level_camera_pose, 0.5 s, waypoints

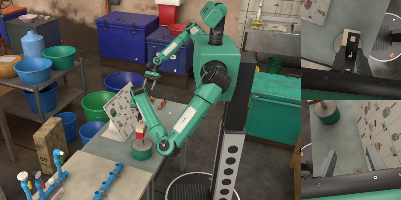R -12 977 1830, -32 71 -63, -89 1 46, 60. L -52 953 1451, 8 93 36, 97 1 -23, 21. Base. Camera 1277, 0 51 86, 100 0 0
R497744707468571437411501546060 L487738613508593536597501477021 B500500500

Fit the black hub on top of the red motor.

L487741613508593536597501477000
